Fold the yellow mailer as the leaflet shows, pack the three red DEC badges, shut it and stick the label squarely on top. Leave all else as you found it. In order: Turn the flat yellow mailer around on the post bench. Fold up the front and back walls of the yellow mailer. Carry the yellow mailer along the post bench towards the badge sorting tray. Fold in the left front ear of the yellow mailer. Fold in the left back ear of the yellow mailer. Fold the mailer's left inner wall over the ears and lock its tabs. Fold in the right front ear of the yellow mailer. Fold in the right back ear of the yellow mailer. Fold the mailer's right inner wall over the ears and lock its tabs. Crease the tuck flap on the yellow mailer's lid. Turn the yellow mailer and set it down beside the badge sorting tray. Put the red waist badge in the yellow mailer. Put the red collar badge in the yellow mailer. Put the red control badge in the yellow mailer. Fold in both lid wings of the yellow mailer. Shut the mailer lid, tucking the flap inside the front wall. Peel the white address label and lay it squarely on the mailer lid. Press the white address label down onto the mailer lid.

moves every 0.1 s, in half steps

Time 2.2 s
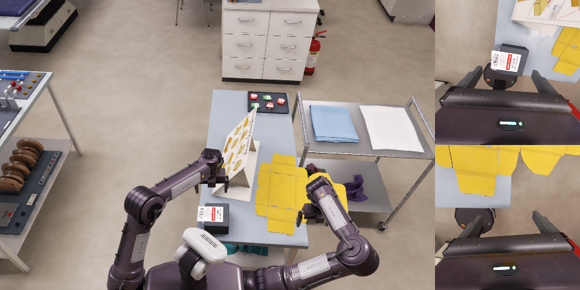C547 R600807422500600500600500504110e599719348 L494787449500600500600500504110e445706379

R497498497 L497498497
R497494497 L497496497
R499488499e500490506 L499488499e504494504
R499478499e500478506 L499478499e504482504
R499468496e500470506 L497468497e504472504
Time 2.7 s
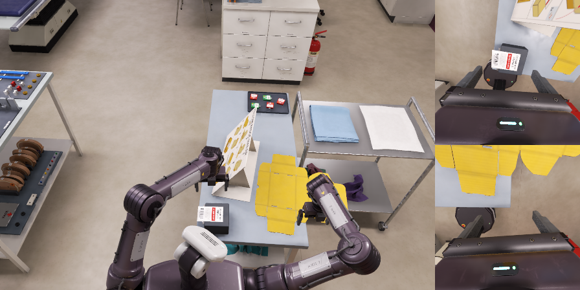C547 R600803422500600500600500504110e599717348 L494783450500600500600500504110e446703379

R499458496e500464506 L499460496e504466504
R497450497e499458504 L499452496e504462501
R497446497e496454504 L497448497e504462501
R499452499e497456506 L497454497e506464503
R499460499e499460507 L497460497e504464504
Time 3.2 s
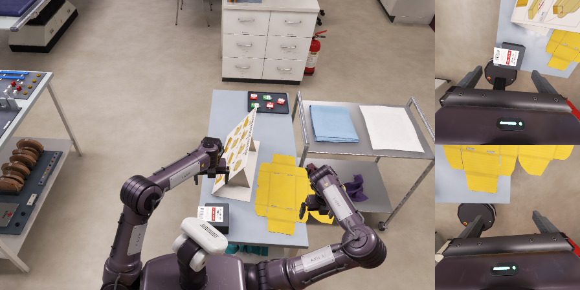C547 R600790422500600500600500504110e598705348 L494771449500600500600500504110e446692379

R497460497e500462506 L497460497e504464504
R499458496e500462506 L497458497e504464504
R497460497e500462506 L497460497e504464504
R497458497e500460506 L497458497e504464504
R497456497e499460507 L497456497e504464504
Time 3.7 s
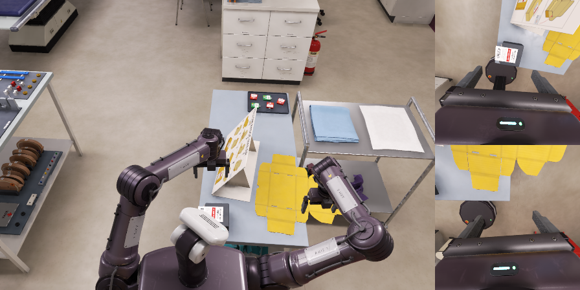C547 R600779422500600500600500504110e598694348 L494759449500600500600500504110e445680379

R499458499e500460506 L499460499e504464504
R499460499e500460506 L497460497e504464504
R499458496e500460506 L497458497e504464504
R499456496e500460506 L499458496e504464504
R497458497e500460506 L499460496e504464504
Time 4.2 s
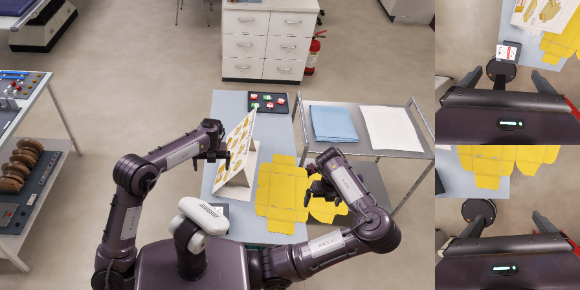C547 R600768422500600500600500504110e598682348 L494748449500600500600500504110e445669379

R497458497e499460507 L497458497e504464504
R497458497e499460507 L497458497e504464504
R497460497e499460507 L497460497e504464504
R497458497e500460506 L497460497e504464504
R499458496e500460506 L497460497e506464506
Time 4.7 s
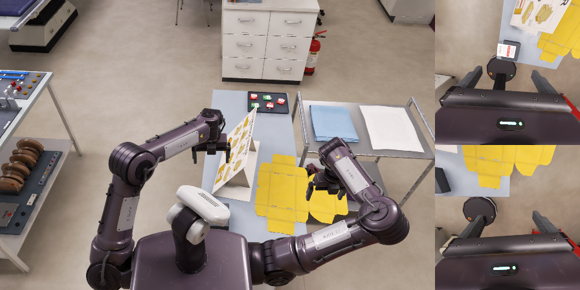C547 R600756422500600500600500504110e598671348 L494737449500600500600500504110e445658379

R500464497e501462507 L497464497e504466507
R497474497e503468508 L497474497e504470507
R497484497e503482508 L497484497e504484507
hold
hold
